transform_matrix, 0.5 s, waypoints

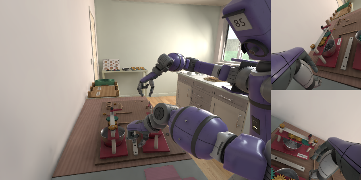R 534 -220 274, 0 0 -100, 100 -1 0, 29, tips 15 25 124, 24 69 126, 7 69 125, -10 40 66. L 562 104 163, 12 -11 -99, -85 51 -16, 6, tips 16 -31 123, 16 -61 123, 6 -43 73, -10 -40 65. Base. Camera 519 630 542, 9 -96 -28, -100 -9 0
right matrix: 0.006 1.000 0.002 0.534 1.000 -0.006 0.004 -0.220 0.004 0.002 -1.000 0.274; gripper: 0.029; thumb: 0.015 0.025 0.124; index: 0.024 0.069 0.126; middle: 0.007 0.069 0.125; ring: -0.010 0.040 0.066
left matrix: -0.521 -0.846 0.116 0.562 -0.853 0.511 -0.110 0.104 0.033 -0.156 -0.987 0.163; gripper: 0.006; thumb: 0.016 -0.031 0.123; index: 0.016 -0.061 0.123; middle: 0.006 -0.043 0.073; ring: -0.010 -0.040 0.065
base: 0.000 0.000 0.000

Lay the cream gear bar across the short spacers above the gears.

right matrix: 0.006 1.000 0.002 0.534 1.000 -0.006 0.005 -0.220 0.005 0.002 -1.000 0.274
left matrix: -0.760 -0.633 0.148 0.582 -0.650 0.736 -0.191 -0.007 0.011 -0.241 -0.970 0.104; gripper: 0.013; thumb: 0.015 -0.027 0.124; index: 0.015 -0.067 0.125; middle: 0.006 -0.044 0.074; ring: -0.009 -0.040 0.066
